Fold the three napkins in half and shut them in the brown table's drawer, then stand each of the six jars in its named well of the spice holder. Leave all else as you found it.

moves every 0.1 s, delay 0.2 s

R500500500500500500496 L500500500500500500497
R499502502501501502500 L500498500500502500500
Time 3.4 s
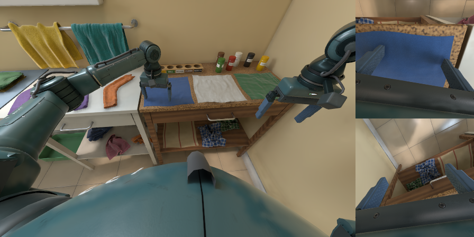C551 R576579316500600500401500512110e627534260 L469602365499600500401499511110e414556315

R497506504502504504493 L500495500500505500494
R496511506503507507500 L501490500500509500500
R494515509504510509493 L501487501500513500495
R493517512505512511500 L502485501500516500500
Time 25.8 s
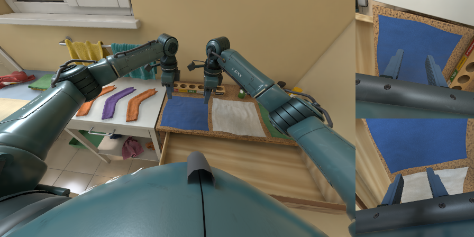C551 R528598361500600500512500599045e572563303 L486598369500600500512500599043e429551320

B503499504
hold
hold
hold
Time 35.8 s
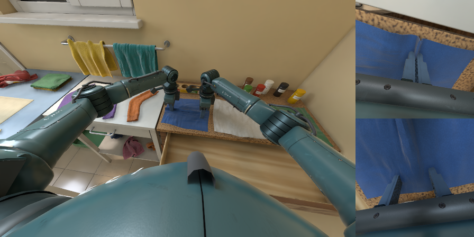C551 R528628364500600501512499599052e569571301 L485627371500600500511500599002e433564318

hold
hold
R500503500500500500497
hold
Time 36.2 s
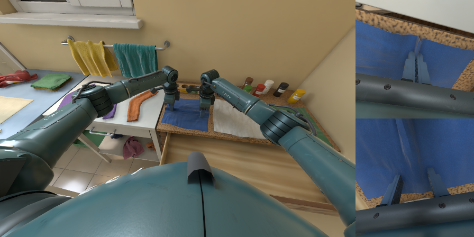C551 R528628364500600501512499599048e569571301 L486627371500600500511499599002e433564318

hold
R500503500499500500497
hold
R500503500500500500497
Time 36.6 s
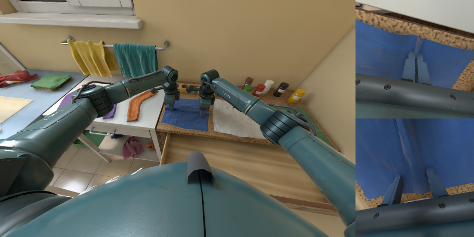C551 R528628364500600501512499599042e569571301 L486627371500600500511499599002e433564318

hold
hold
R500503500500500500497
hold
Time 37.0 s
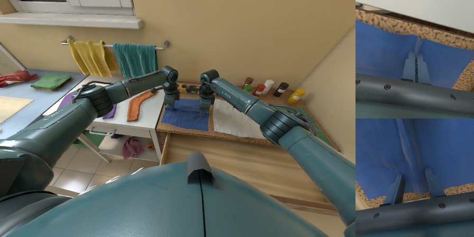C551 R528628364500600501511499599040e569571301 L485627371500600500511500599002e433564318

hold
R500503500499500500494
hold
hold
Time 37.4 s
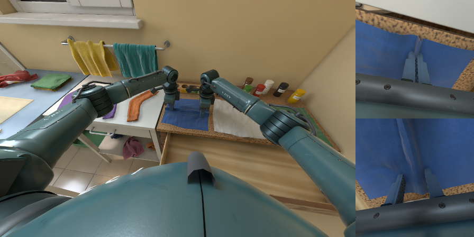C551 R528628364500600501511499599033e569571301 L485627371500600500511499599002e433564318

hold
hold
R500503500500500500495
hold
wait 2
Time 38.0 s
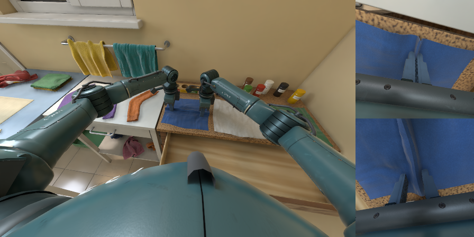C551 R528628364500600501511499599027e569571301 L485627371500600500511500599002e433564318

R501503500500500500494
hold
hold
hold
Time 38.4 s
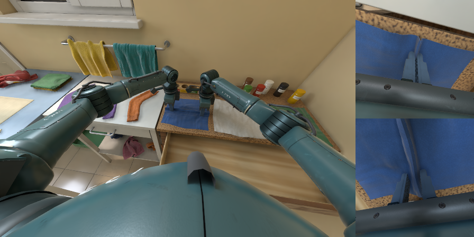C551 R528628364500600501511499599021e569571301 L486627371500600500511500599002e433564318

R501503500500501500495
hold
R500503500500500500497
hold
R500503501500500500497
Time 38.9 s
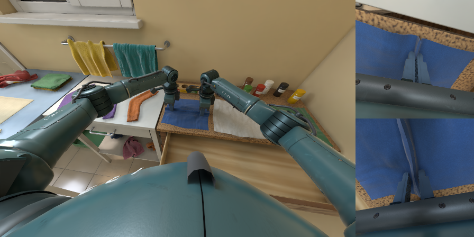C551 R528628364500600501512499599017e569571301 L486627371500600500511499599002e433564318

hold
R501503501500500500497
hold
R501503500500500500497
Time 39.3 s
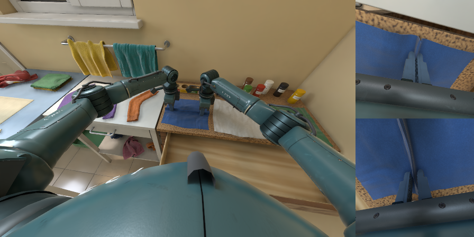C551 R528628364500600501512499599012e569571301 L485627371500600501511499599002e433564318

hold
R500503500499500500506
hold
R500503500500500500495
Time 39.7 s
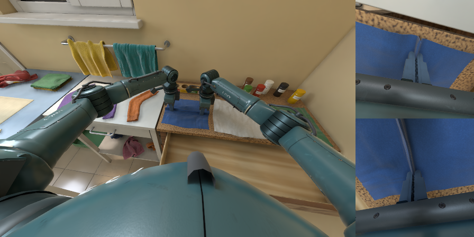C551 R528628364500600501512499599002e569571301 L486627371500600500511500599002e433564318

hold
hold
hold
hold
